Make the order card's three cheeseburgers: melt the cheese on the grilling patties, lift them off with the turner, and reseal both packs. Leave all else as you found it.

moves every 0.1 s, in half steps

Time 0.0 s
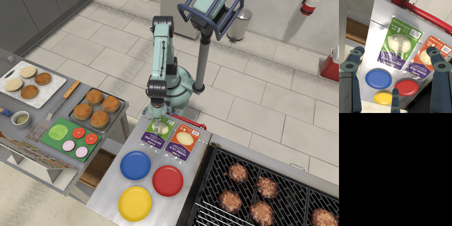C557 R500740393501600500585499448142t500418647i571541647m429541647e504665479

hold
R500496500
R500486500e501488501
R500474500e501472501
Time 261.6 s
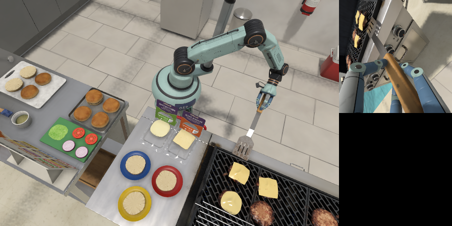C557 R654764434466565432529576558013t500472645i504506646m495506646e613663472

R498506497
hold
hold
R484488505507494503500
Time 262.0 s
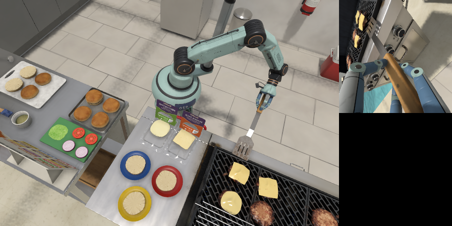C557 R654765434466564432528577558013t500472645i504506646m495506646e613663472

R475476509507488507500
R484482494
R502498484
R509514487503500501500
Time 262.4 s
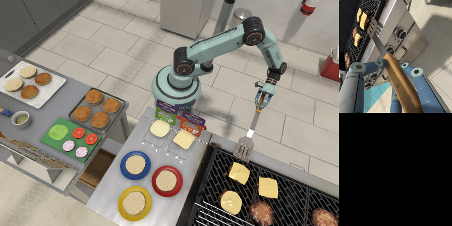C557 R651763433467565432523576561013t500472645i504506646m495506646e610659471

R504522495
R500516500t500514496
hold
hold
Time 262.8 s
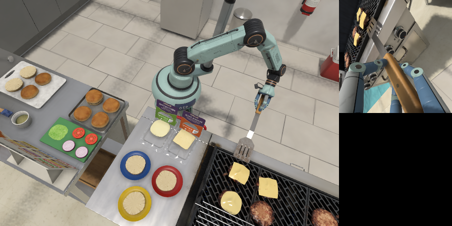C557 R652765433467564431522577560013t500471645i504506646m495506646e612662471

hold
R497494499504500495500
R485490476
R432488368504498495500
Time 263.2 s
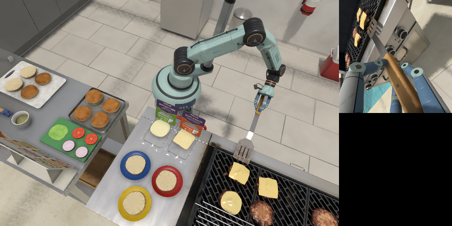C557 R649764428468565431523576560013t500472645i504506646m495506646e611660470

R385490272
R404492321504500500500
R462500434501500502500
R503516505492500505500
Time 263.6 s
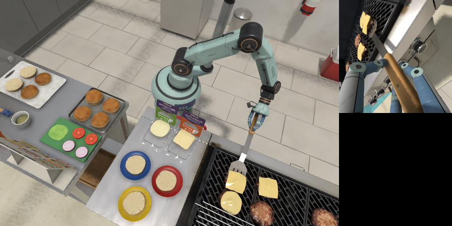C557 R634764398468565431523576561013t500472645i504506646m495506646e601653452

R510528520484500508500
R510512520482500509500
R511488521484500508500
R513474527487500506500
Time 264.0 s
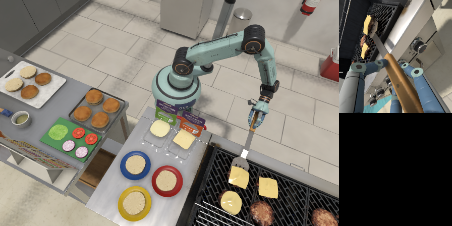C557 R637765403465556425519583552013t500472645i504507646m495506646e607659456

R512472526489500505500
R507482515
R502492503495500503500
R500498500
